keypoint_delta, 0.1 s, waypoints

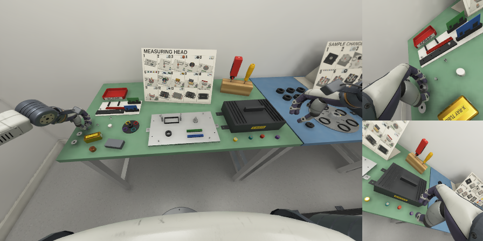R 426 320 302, 0 100 0, 13 0 99, 26, tips 15 26 124, 23 67 125, 6 67 125, -10 40 66, -21 39 60. L -484 483 388, 0 100 0, 20 0 -98, 23, tips 15 -27 124, 24 -64 125, 6 -65 125, -10 -40 64, -21 -39 57. Base. Head -5 49. Camera 510, 0 76 66, 100 0 0

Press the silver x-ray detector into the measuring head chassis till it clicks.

R500500500501500504499500495t500500500i500500500m500500500r500500500l500500500 L500493499497501516503501488t501486497i499507498m500507498r500500497l501500498
